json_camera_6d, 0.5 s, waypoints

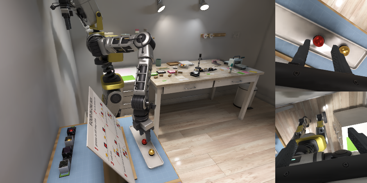R -510 -476 1107, 1 90 44, -28 -42 86, 110. L 36 223 744, 14 84 52, 55 37 -75, 46. Base. Camera 1372, -1 -90 -44
{"right": {"position": [-0.510, -0.476, 1.107], "rotation": [-0.960, 0.132, -0.248, -0.281, -0.424, 0.861], "gripper": 0.110}, "left": {"position": [0.036, 0.223, 0.744], "rotation": [0.823, -0.390, 0.414, 0.551, 0.367, -0.749], "gripper": 0.046}, "base": [0.000, 0.000, 0.000]}

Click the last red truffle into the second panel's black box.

{"right": {"position": [-0.510, -0.476, 1.107], "rotation": [-0.959, 0.132, -0.249, -0.282, -0.424, 0.861], "gripper": 0.110}, "left": {"position": [0.033, 0.221, 0.748], "rotation": [0.822, -0.392, 0.414, 0.552, 0.365, -0.750], "gripper": 0.046}, "base": [0.000, 0.000, 0.000]}
